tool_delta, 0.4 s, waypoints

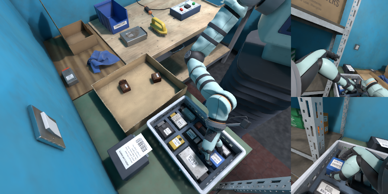R 210 574 91, 34 80 -49, -82 -1 -58, 25, tips 12 13 104, 12 64 105, 5 38 53. L 394 320 54, -69 37 62, 71 18 68, 81, tips 13 10 103, 18 -89 104, 3 -89 105. Base. Camera 1525, -6 84 53, 100 7 0

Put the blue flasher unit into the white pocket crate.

R491500513500500500485t501517497i502483497m500500500 L500500500500500500500 B500500500
